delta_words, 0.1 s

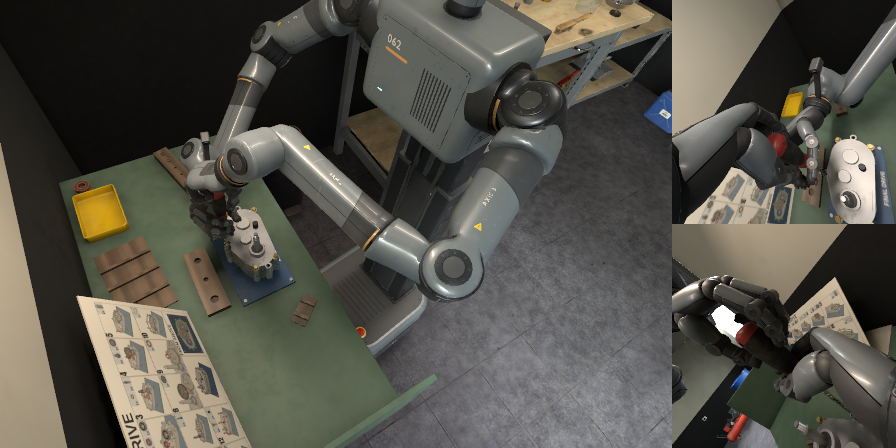R -151 723 495, 84 1 -55, -55 0 -84, 4, tips 17 36 124, 24 57 125, 6 57 125, -14 57 121. L -173 670 507, 1 100 0, 94 -1 -34, 40, tips 17 -19 124, 26 -76 125, 6 -76 124, -13 -40 66. Base. Camera 1807, 8 82 57, 99 -10 0

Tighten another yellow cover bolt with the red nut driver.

R left 1 away 1 close 1t500501500i500500500m500500500r500500500 L left 1 away 2 ccw 27 close 10t500494500i500505500m500505500r500500501 B500500500
